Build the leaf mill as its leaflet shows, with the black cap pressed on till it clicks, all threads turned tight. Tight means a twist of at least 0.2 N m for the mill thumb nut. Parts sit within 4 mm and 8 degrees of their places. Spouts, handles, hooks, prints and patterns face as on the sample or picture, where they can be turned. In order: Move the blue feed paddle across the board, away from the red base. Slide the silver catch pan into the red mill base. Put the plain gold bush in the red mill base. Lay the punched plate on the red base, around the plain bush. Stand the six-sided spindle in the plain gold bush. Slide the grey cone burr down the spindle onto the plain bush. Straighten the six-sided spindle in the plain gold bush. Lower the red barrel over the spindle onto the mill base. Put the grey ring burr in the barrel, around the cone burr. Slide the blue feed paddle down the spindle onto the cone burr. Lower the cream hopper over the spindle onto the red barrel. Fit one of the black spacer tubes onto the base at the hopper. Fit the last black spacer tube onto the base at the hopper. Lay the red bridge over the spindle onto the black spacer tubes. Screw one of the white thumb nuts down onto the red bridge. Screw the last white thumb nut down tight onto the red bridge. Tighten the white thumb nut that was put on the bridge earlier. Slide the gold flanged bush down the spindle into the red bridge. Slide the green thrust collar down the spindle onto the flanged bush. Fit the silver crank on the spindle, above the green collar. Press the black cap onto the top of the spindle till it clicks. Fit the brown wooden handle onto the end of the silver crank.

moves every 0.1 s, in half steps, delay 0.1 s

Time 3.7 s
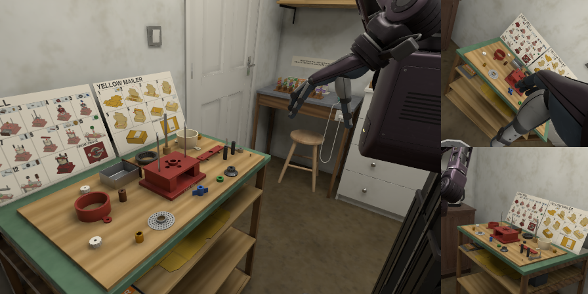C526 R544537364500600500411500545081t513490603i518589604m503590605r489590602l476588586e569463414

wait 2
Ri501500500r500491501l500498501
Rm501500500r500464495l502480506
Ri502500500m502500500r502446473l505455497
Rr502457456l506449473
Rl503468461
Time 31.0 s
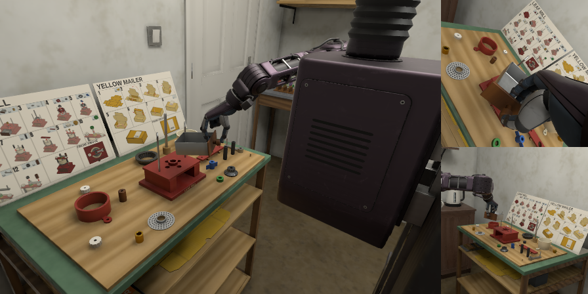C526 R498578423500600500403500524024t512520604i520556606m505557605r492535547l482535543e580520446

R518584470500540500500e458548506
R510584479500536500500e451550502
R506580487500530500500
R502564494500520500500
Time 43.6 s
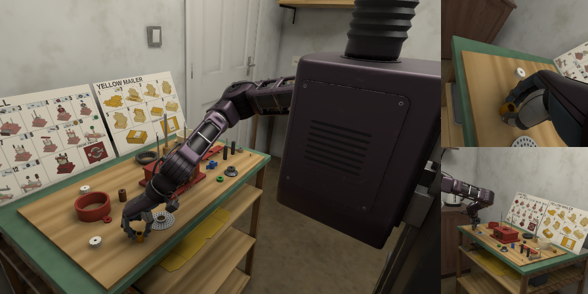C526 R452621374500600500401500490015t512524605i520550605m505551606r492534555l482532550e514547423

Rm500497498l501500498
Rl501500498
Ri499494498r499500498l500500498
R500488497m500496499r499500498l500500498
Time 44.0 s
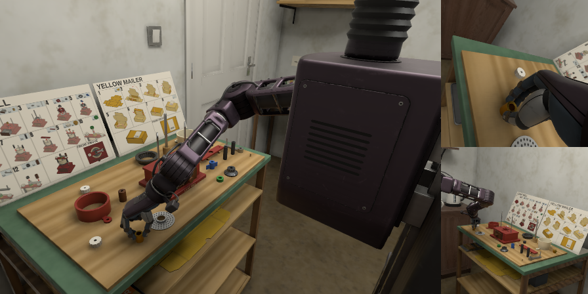C526 R452621374500600500401500490013t512526604i520551606m505552605r492534553l483533548e514547423

R500466497r500500498l500500498
R502436504500504500500r500500498l500500498
R501410514500510500500t502510497r500500498e503434521
R503396527500514500500m500495498r500500498l500501498e511418528
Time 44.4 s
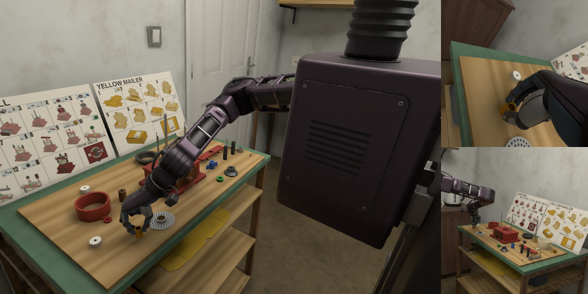C526 R452615374500600499400500490013t512526604i521550605m505552605r492534550l482533545e514543425

R506394542501516498500t502511497i498494498r500501498
R510398556501518498500i498493498
R511404567500518500500l500501499
R511414576500516500500r500501499
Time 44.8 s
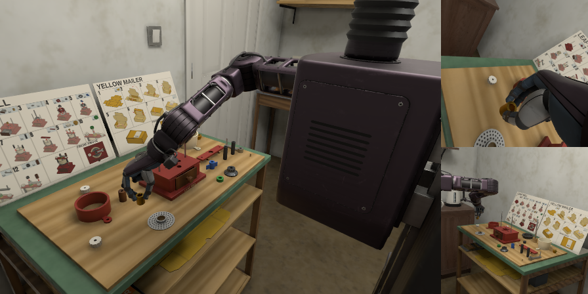C526 R453594382500600500400500501012t513526604i520550606m505552605r492534548l482534544e518527431

R510420583500516500500e556436530
R511426589501516498500
R511432591501516498500
R513438595500518500500
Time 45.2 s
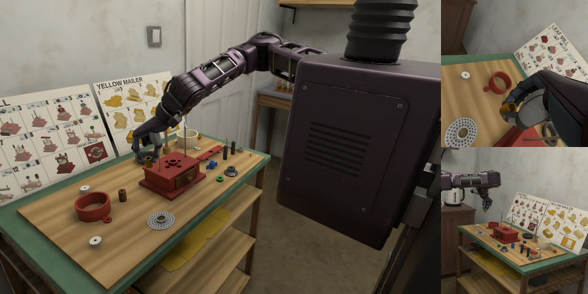C526 R455578399500600500401500513012t513526604i520550606m505552605r492535547l482535543e529515437

R513446601500518500500
R515458605500516500500
R515470608503516500500e548488515
R514488610503516500500e542494512
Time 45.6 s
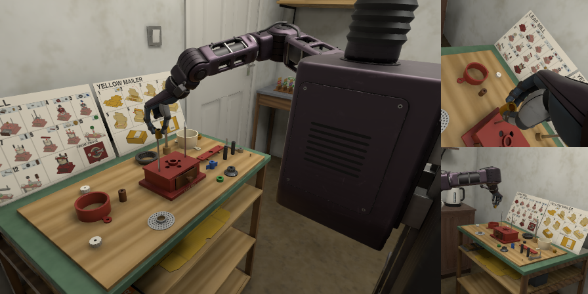C526 R458567419500600499403500524012t513526604i520550606m505552605r492535547l482535543e542510442

R514512607500518500500
R512546590500518500500
R509578560500516500500
R504598532503512500500
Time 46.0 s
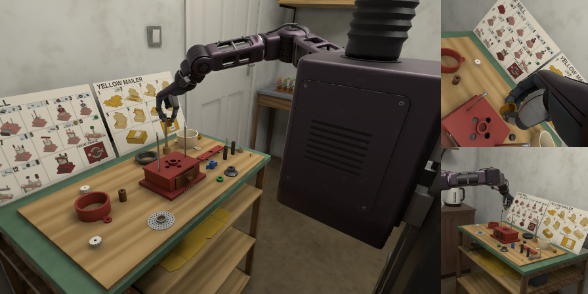C526 R461569440500600499407500536012t513526604i520550606m505552605r492535547l482535543e548512444

R501604511
R500590500e487542500
R501566496
R501538496
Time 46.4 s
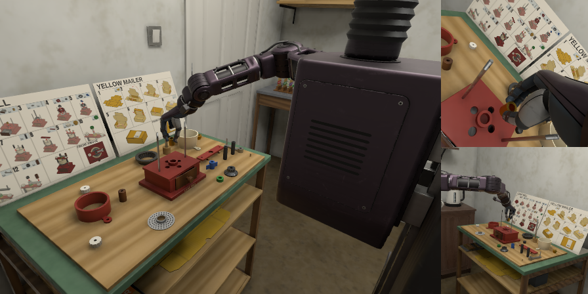C526 R461589445500600500409500540012t513526604i520550606m505552605r492535547l482535543e546522445

R501516496
hold
hold
Rt501511497m499494497r499501500
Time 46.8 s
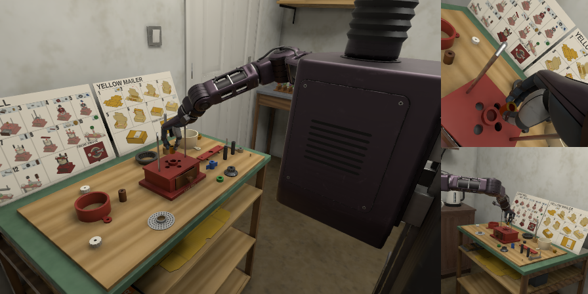C526 R462594445500600500409500540012t513526604i520550606m505552605r492535547l482535543e545525445

hold
hold
R500496497
hold
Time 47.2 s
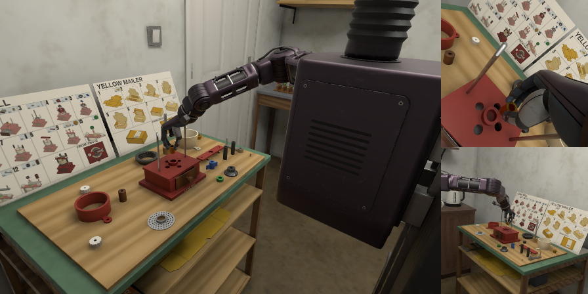C526 R462594445500600500409500540012t513526604i520550606m504551604r491536547l482535543e545525445

hold
hold
R503510490495500503500m500496499
R506520484490500505500
R507524482490500505500
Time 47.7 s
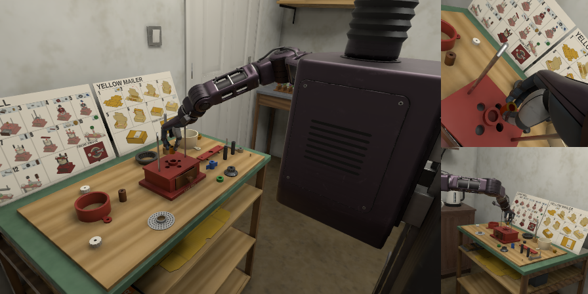C526 R462595444499600498409500540012t513526604i520550606m504551605r491536547l482535543e546525445

R505520485493500505500
R502518491
R501516496
R498512499
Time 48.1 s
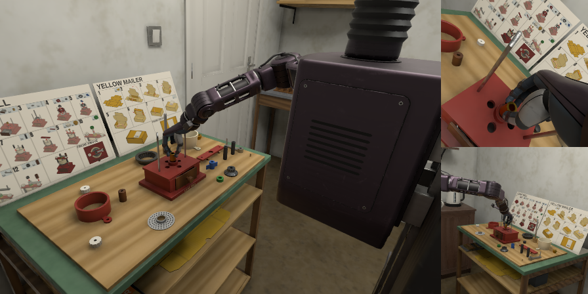C526 R463599442496600494409499540012t512526604i520550606m504552605r491536547l482535543e547529445

R500512497
R500514497
R500516497
R500508497
